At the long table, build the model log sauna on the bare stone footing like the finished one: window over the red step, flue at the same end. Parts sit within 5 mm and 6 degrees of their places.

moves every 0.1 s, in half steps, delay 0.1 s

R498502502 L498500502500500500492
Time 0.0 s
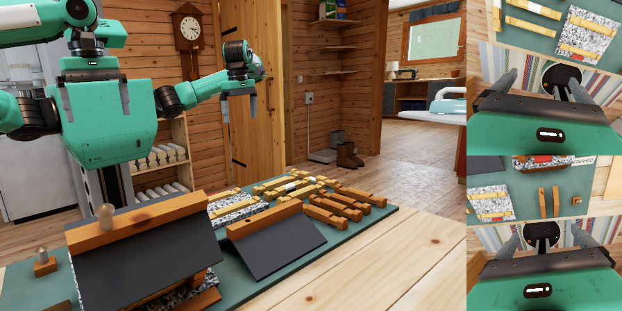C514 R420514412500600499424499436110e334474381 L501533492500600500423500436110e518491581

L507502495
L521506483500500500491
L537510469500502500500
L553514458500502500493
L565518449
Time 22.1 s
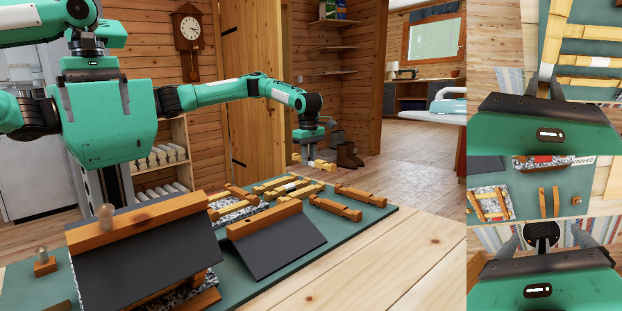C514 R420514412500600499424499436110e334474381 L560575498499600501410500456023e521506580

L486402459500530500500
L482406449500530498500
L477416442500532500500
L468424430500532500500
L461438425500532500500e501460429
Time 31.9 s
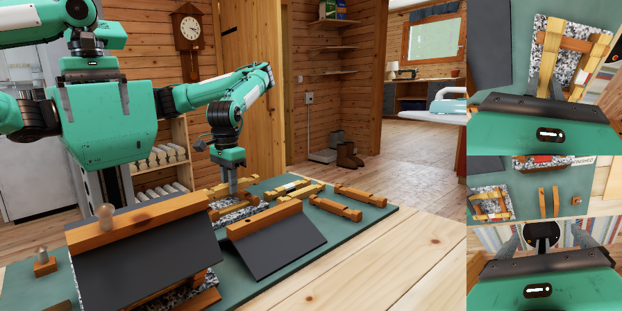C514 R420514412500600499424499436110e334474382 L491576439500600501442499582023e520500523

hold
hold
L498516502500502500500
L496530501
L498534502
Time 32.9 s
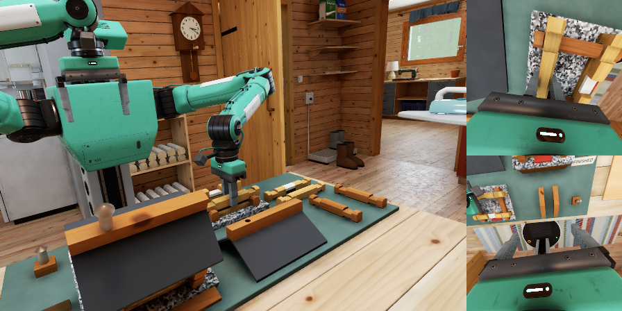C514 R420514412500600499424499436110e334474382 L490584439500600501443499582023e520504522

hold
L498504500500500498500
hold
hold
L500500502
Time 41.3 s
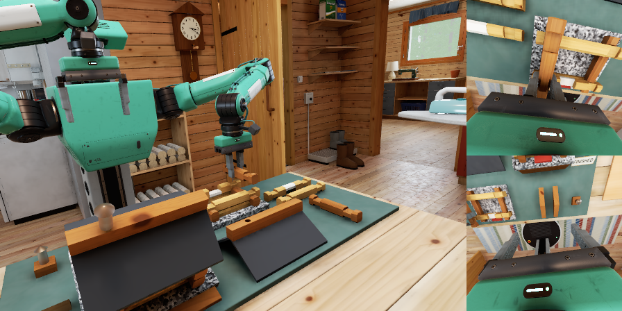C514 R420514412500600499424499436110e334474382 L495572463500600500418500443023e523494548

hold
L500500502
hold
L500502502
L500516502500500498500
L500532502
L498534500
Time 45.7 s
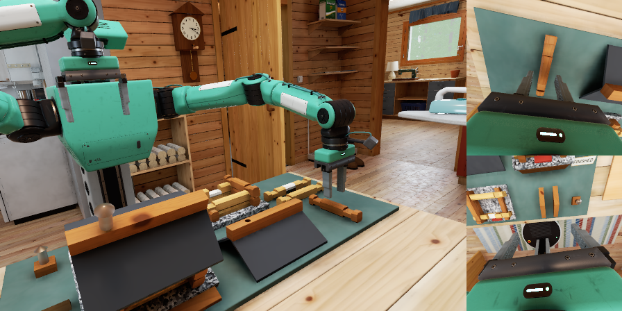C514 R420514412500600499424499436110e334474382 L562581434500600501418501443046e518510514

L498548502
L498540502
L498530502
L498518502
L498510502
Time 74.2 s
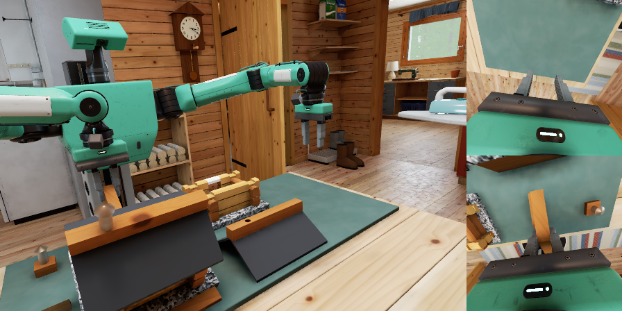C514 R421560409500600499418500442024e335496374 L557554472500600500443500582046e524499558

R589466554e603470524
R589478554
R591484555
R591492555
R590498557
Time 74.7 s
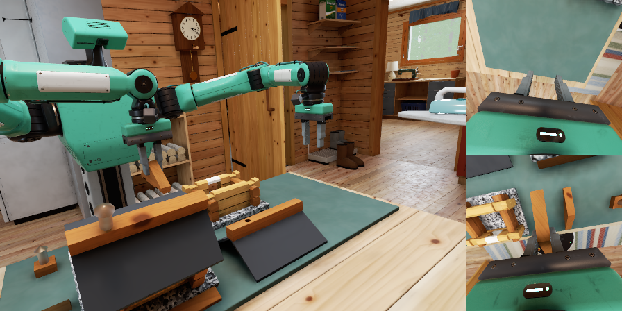C514 R445551424500600499418500442024e363489382 L557554472500600500443500582046e524499558

R585508554e590502545
R576514546e578504543
R556520533
R533526519
R513524508
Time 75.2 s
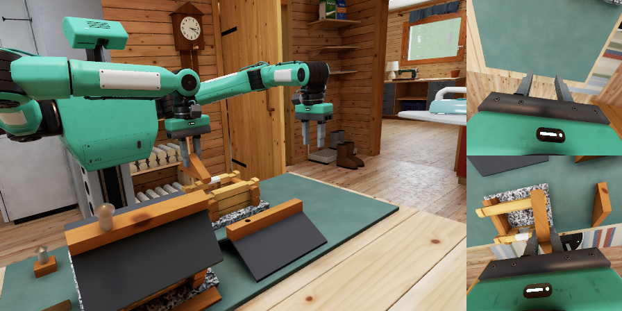C514 R466553437500600499418499442024e385490393 L557554472500600500443500582046e524499558

R502514502
hold
R496502499
hold
hold
hold
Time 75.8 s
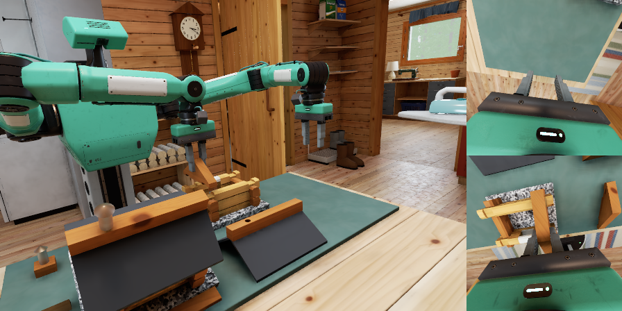C514 R468557438500600500418500442024e388492394 L557554472500600500443500582046e524499558

hold
R496500499
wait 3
R496516499
R494532497
R494536497
R496528499
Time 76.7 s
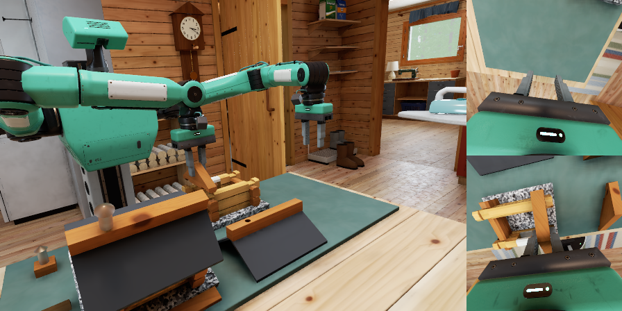C514 R468561438500600500418500442024e387494393 L557554472500600500443500582046e524499558

R498522502
R498518502
R498514502
R498510500500500500522
hold
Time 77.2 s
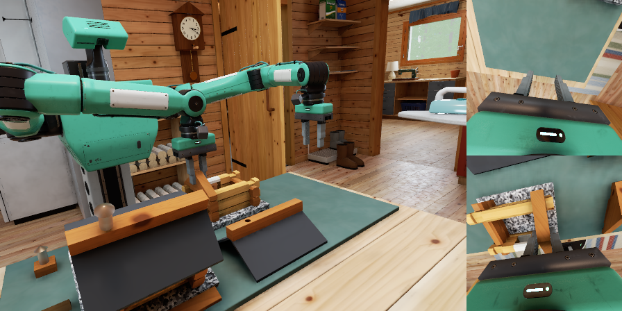C514 R468566438500600500418500443024e388497393 L557554472500600500443500582046e524499558

hold
hold
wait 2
R496484501
R496464501
R488442496
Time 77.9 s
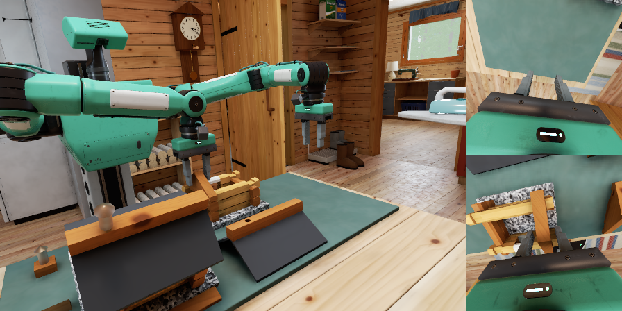C514 R468565438500600500418500443046e388497393 L557554472500600500443500582046e524499558

R478432488
R451448474e450466480
R427472460
R414494454
R410508451
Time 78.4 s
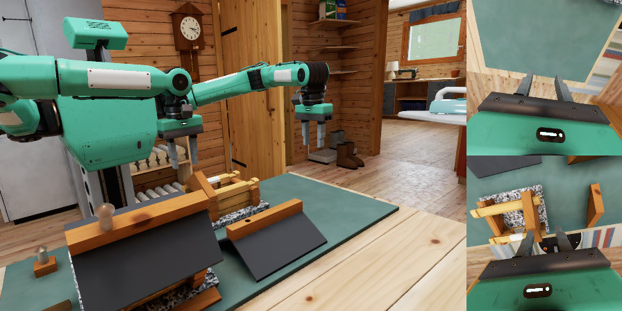C514 R459551432500600499418500443046e377489388 L557554472500600500443500582046e524499558

R412520452
R414528454e414512466
R418534457e419514473
R418540457e417522475
R427548462e428526481
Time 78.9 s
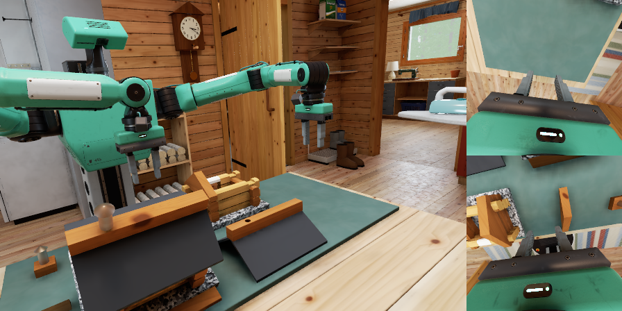C514 R436557419501600500418500442046e354492378 L557554472500600500443500582046e524499558

R440550468500498500500
R461548480
R478540488
R490528496
R496514499
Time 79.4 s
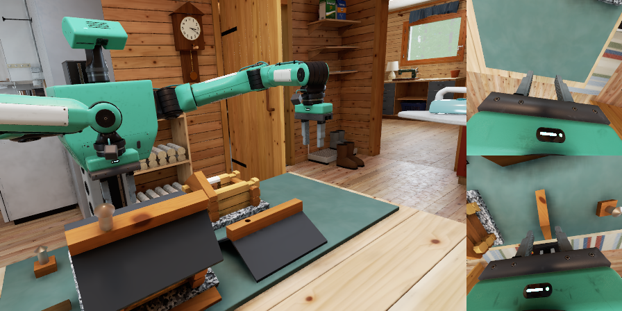C514 R423569412501600500419500442046e339499374 L557554472500600500443500582046e524499558

R498506502
hold
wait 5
R500502502
hold
hold
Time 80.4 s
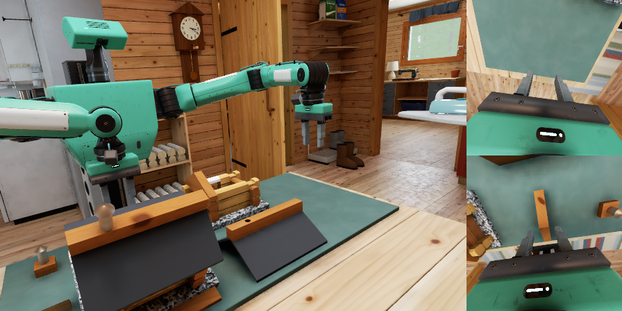C514 R423570412501600499419500442046e340500374 L557554472500600500443500582046e524499558

hold
R498520500
R498540500
R498552502
R500550502500500500500
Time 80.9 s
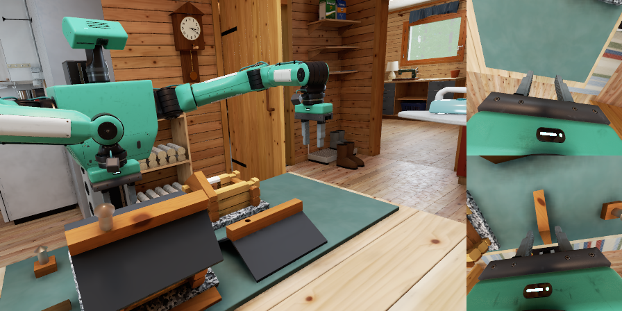C514 R423576412500600500419500442046e340502373 L557554472500600500443500582046e524499558

R500544502
R498532500
R498520502
R498510500500502500500
R498506500
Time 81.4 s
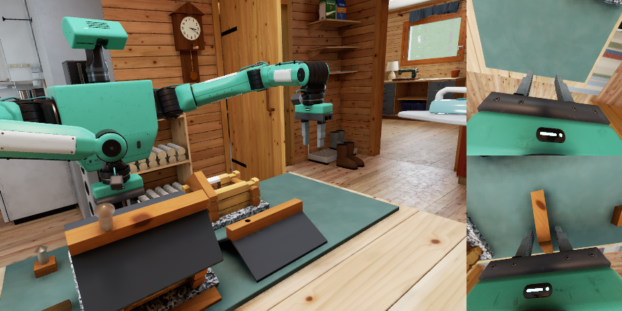C514 R423585412500600500419500442046e342508373 L557554472500600500443500582046e524499558

hold
hold
R498500502500500500460
R498500502500500500460
R500500502500500500466
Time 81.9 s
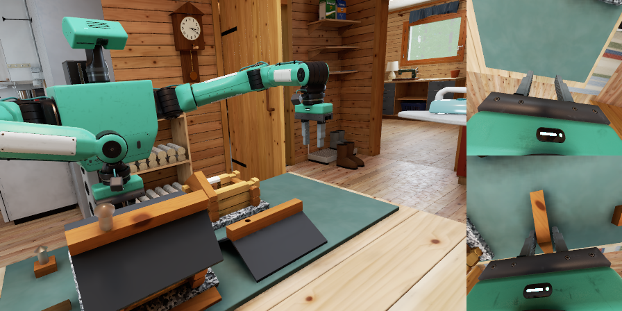C514 R423585412500600500418500443024e342508373 L557554472500600500443500582046e524499558

hold
hold
hold
R498484500e500484502
R498462502
R503438505
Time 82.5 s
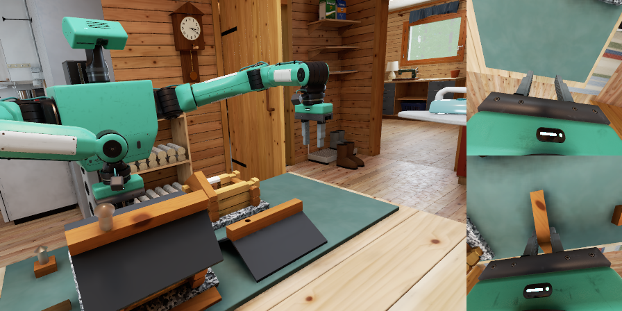C514 R423584412500600500418500443024e342507373 L557554472500600500443499582046e524499558

R509422507
R522412514
R535412522e534452513
R550418532e552452518
R559428538e563458522
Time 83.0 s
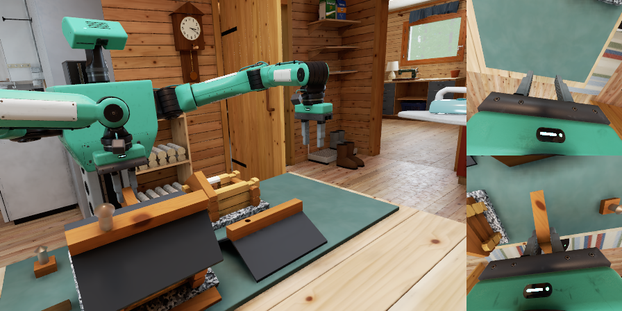C514 R428563415500600500418500442024e345496375 L557554472500600500443500582046e524499558

R566442541e573466526
R574448544e578470531
R577460549e584476535
R579466551
R583474552
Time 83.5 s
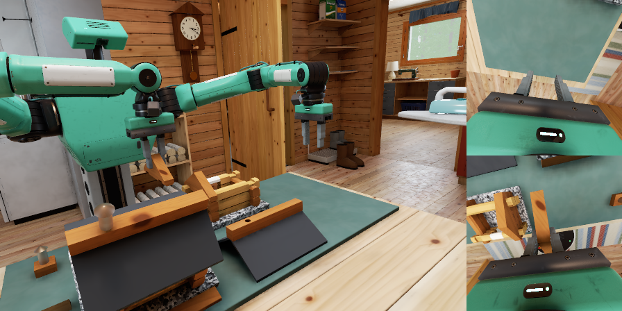C514 R446547426499600500418499442024e365487383 L557554472500600500443499582046e524499558

R583482552
R583490552
R585496554e580498555
R585502554
R585508554
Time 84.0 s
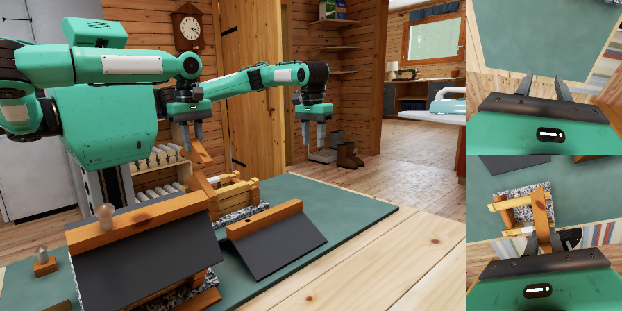C514 R469542440499600500418499443024e388485397 L557554472500600500443500582046e524499558

R583516552
R579524549
R570538543
R557546535
R537546522
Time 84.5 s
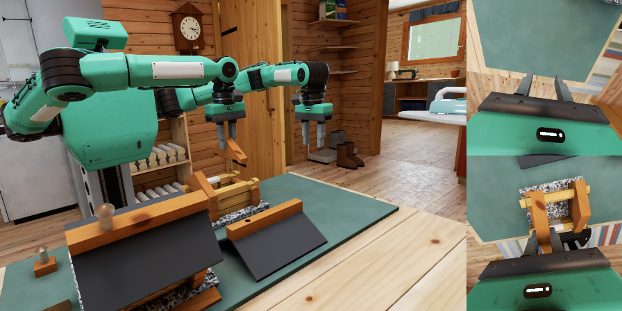C514 R492547455499600500418499442024e408491415 L557554472500600500443500582046e524499558

R517540509
R504528503
R498516500
R498506500498500498500
hold
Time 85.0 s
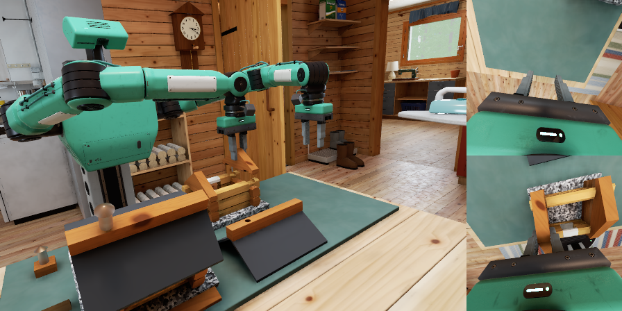C514 R497556458499600500418500443024e413496419 L557554472500600500443500582046e524499558

hold
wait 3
R496500501
hold
R496498499
hold
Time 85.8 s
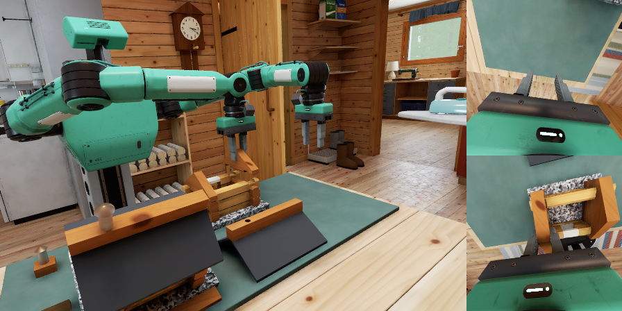C514 R497557458500600499418500443024e413496419 L557554472500600500443500582046e524499558

R496500499
R496504501
R496518501502500500500
R494532499
R494534499
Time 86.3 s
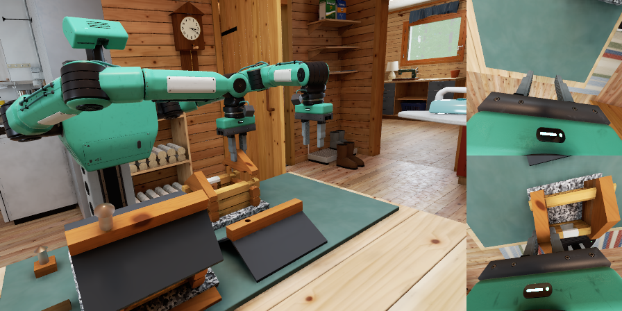C514 R497558458500600500418500443024e413497419 L557554472500600500443500582046e524499558

R496528499
R498522500
R498518500
R496514499
R496508501500500500522
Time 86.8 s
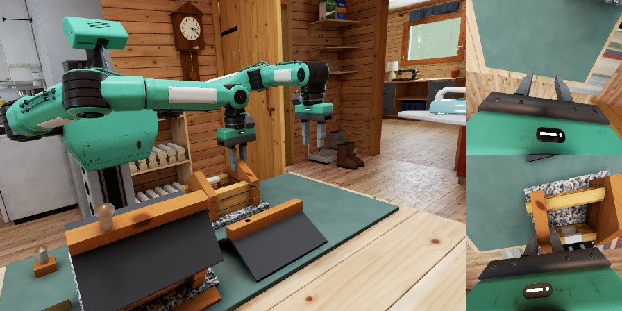C514 R497565458500600500418500443024e413501418 L557554472500600500443500582046e524499558

R496504501
hold
hold
R498500500
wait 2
R498482500e501486506 L486498484
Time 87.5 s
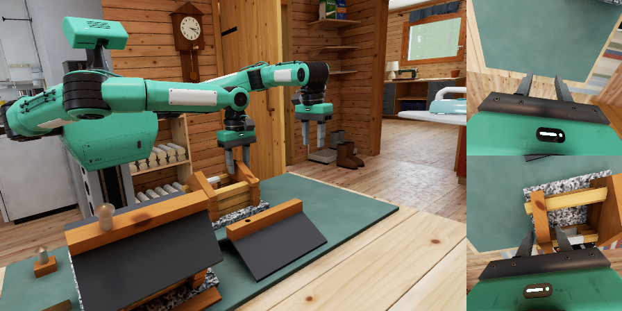C514 R497566458500600500418500443046e413502418 L557554472500600500443500582046e524499558

R496460499 L473498465
R490436496 L460498443
R479424491 L451498427
R455430475 L442498416e494488424
R431442463 L439500411e489484417
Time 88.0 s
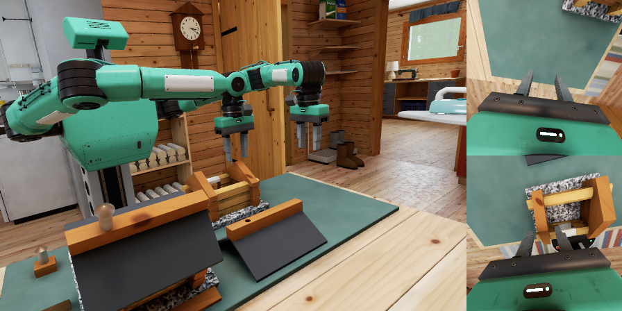C514 R495554457500600500418500443046e411494417 L551554461500600500443499582046e524498549

R414458454 L437500409
R408472451 L437502409
R408484451 L441502412
R407490451e418484441 L441504410e474498409
R405496449 L439508409e468500410
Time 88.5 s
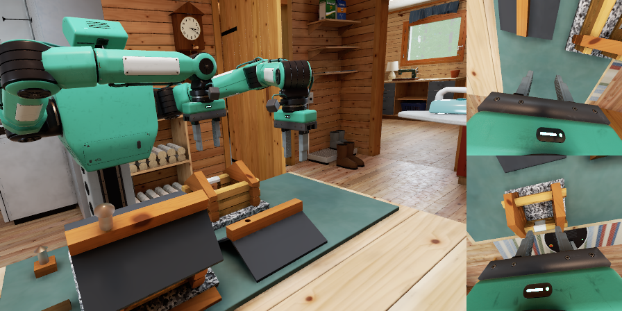C514 R474543444501600500418501442046e392486400 L535554436500600501443499582046e520496527

R403500448 L437510409e462504407
R403504448 L439514409e458510406
R405506449 L441520414e454512408
R407510449 L445528423
R407514451 L452534432
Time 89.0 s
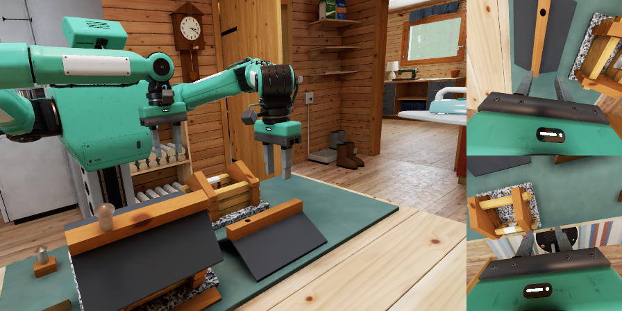C514 R449543430501600500418501442046e368484385 L520557411500600501443499582046e511497503

R407518451 L469538455
R408522451e401514474 L482536475
R416526456e408520479 L493526493
R425528462e419522485 L498516500
R444528471
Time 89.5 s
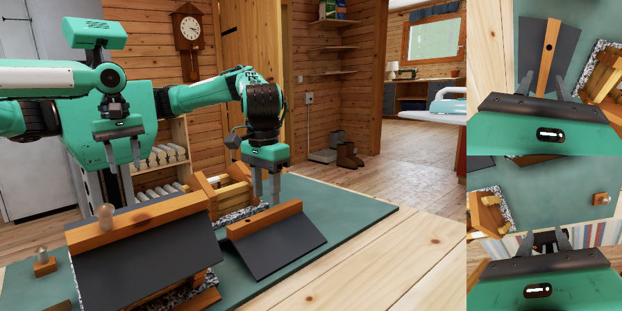C514 R425548416501600500418501442046e341489376 L513566400500600501443499582046e504503491

R463528480
R481522491
R494514499
R500506502498498500500
R500502502
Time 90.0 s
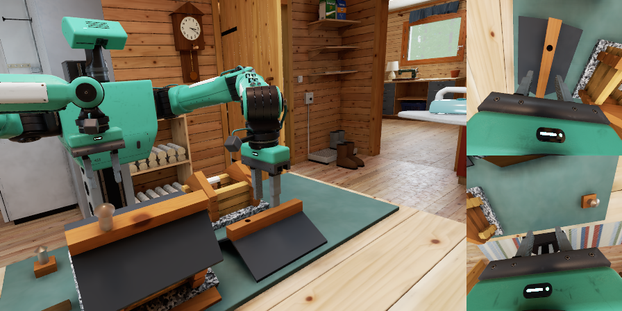C514 R416554411500600500418500443046e331493375 L513567400500600501443500582046e504503491

hold
hold
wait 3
R501502504 L499502504
hold
hold
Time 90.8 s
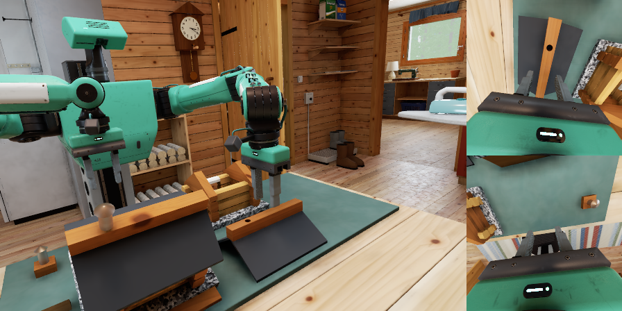C514 R417554411500600499419500442046e332493375 L513567400500600501443500582046e504503491

L500500502
hold
L500510502
L498528502
L498542502
L498548502
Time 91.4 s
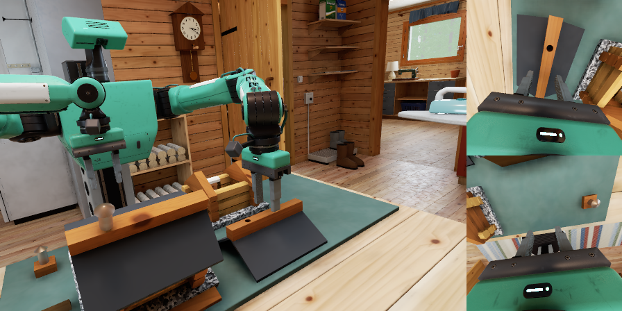C514 R417554411500600499419500442046e332493375 L513571400500600501443499582046e505505491

L498544502e495518491
R500500502 L497534504
L500520502
L500514502
L500508502
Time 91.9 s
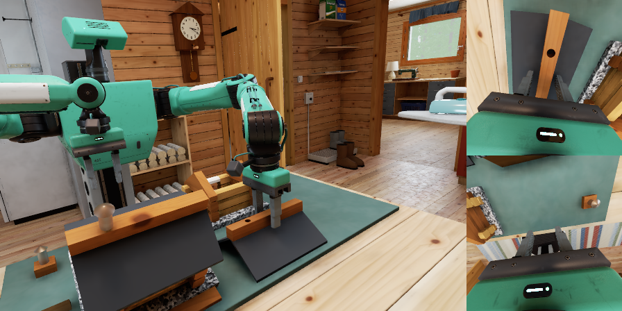C514 R417554411500600499419500442046e332493375 L513580400500600501443500582046e505509491

hold
L500500502500500500460
L500500502500500500460
L498502502500500500463
hold
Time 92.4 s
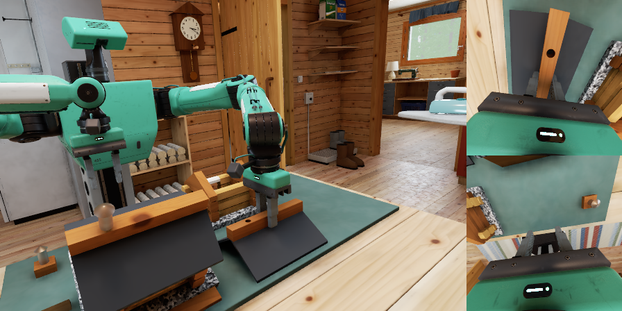C514 R417554411500600499419500442046e332493375 L513580400500600501443499582024e505510491

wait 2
L498482502
L497460504
L494434511
L488416522e507452517
L480408537e514442537
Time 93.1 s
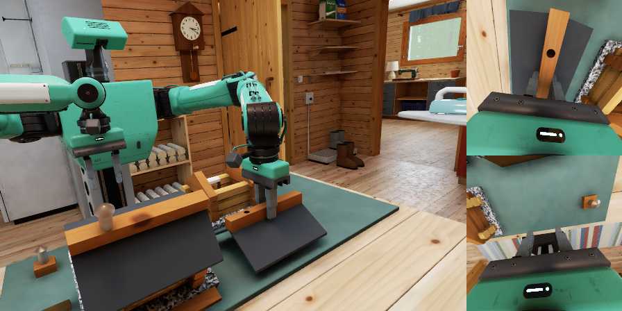C514 R417554411500600499419500442046e332493375 L513573400500600501443499582024e505506492

L472410550e519444546
L468418562e522450554
L463426567e520454554
L458432574e519458558
L455438578e518460564
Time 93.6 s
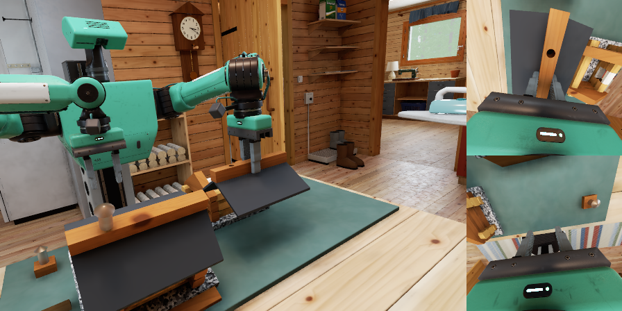C514 R417554411500600499419500442046e332493375 L505550414500600500443500582024e511491506

L452446584e516464563
L450454587e516472565
L449468591e516480565
L450486589e515488561
L453514580e514500551
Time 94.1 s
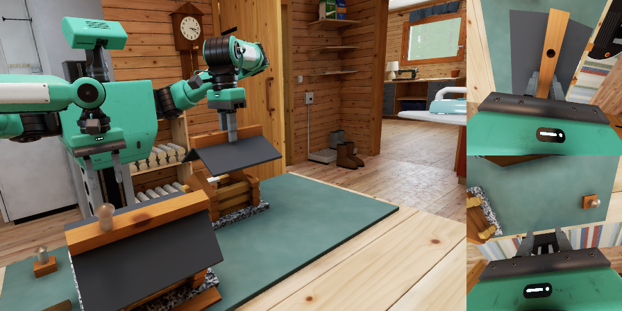C514 R417554411500600499419500442046e332493375 L492537436501600500443500582024e515482525

L461540565e514512539
L478548539
L489544517
L495532505
L498518502
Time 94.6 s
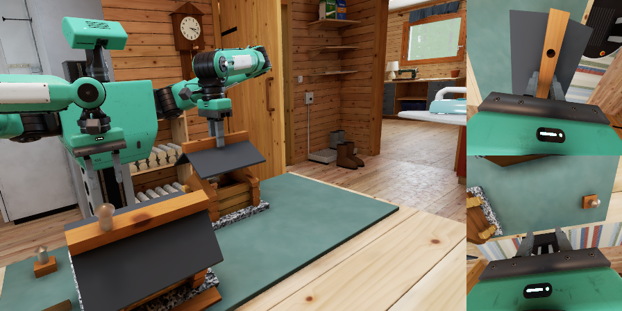C514 R417554411500600499419500442046e332493375 L484545449500600500443500582024e519485534

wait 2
L500500502
hold
L500502502
L498516502
L498532500
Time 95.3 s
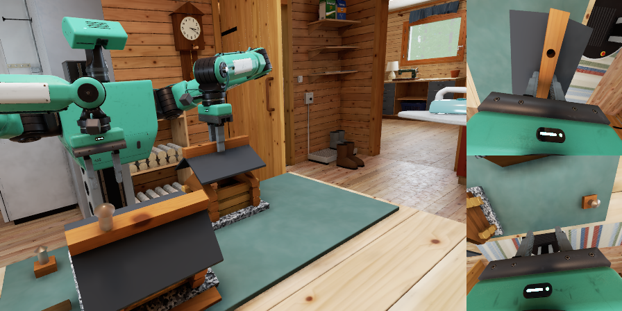C514 R417554411500600499419500442046e332493375 L484547449500600501443500582024e519486534

L498536500
L498530502
L498524502e501506494
L500522502e499502494
L500518502
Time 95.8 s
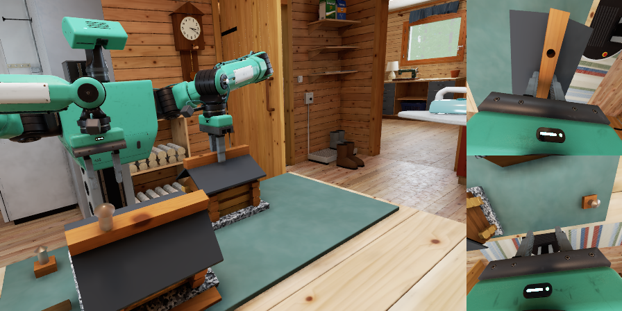C514 R417554411500600499419500442046e332493375 L484555449500600501443500582024e520490533

L500514502
L498510502
L498506502
hold
L500502500500500498500
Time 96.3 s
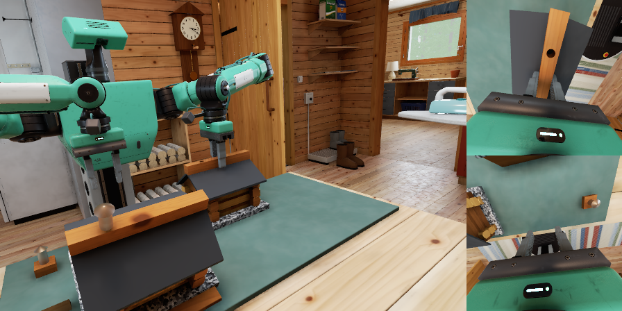C514 R417554411500600499419500442046e332493375 L484559449500600501443500582024e520491532

hold
hold
L500502502500500500522
hold
hold
hold
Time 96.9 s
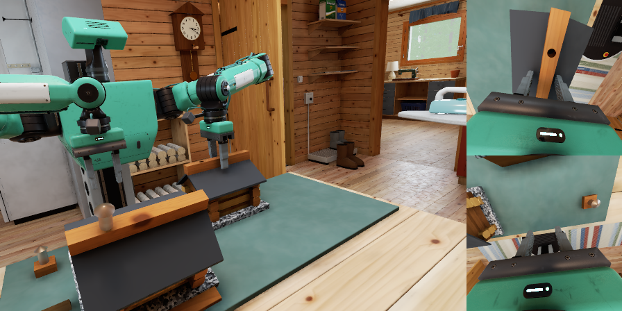C514 R417554411500600499419500442046e332493375 L484559449500600501443499582046e520491532

hold
hold
R485504492 L498482502
R471506479 L501462504
R455508465 L519452519
R444512455 L542456539
